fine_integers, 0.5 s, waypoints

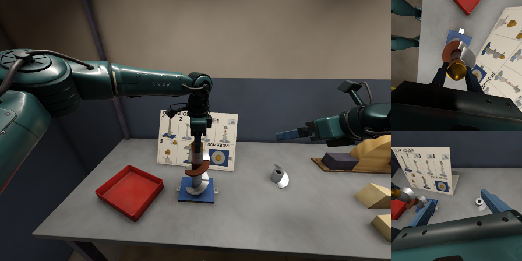R 477 -286 1203, 73 26 -64, 33 -94 0, 110. L 498 19 1131, 0 1 -100, 100 8 0, 41. Base. Camera 120 5 1411, 87 4 -50, 5 -100 0
47724,-28624,120287,-26776,-4569,-12589,11000,49831,1865,113118,-21330,-23018,-133,4053,0,0,0

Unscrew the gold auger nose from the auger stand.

47701,-28660,120309,-26771,-4567,-12593,11000,49774,1824,113119,-24929,-19195,-107,5153,-7,-5,0
